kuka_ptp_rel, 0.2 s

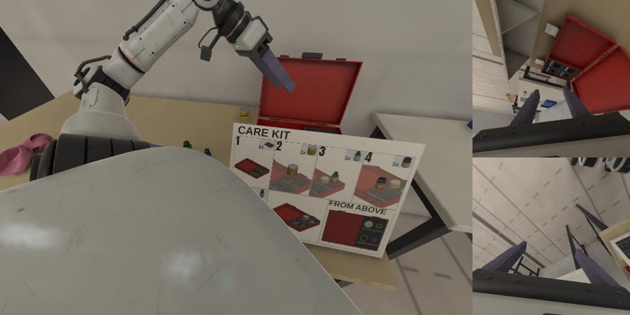R joints 95 76 -71 124 89 -95 47, 427 -330 230, 35 0 -94, -1 100 0, 128. L joints -30 84 63 111 103 -78 9, 459 410 319, 64 -31 -71, 25 95 -20, 61. Torso joints 382. Base. Head 59 45. Camera 112 70 504, 36 61 -70, 86 -51 0

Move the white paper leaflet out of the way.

L: PTP_REL {A1 -0.58, A2 1.16, A3 -4.55, A4 -0.65, A5 11.40, A6 2.47, A7 -6.75}
L: GRIP(43.6)
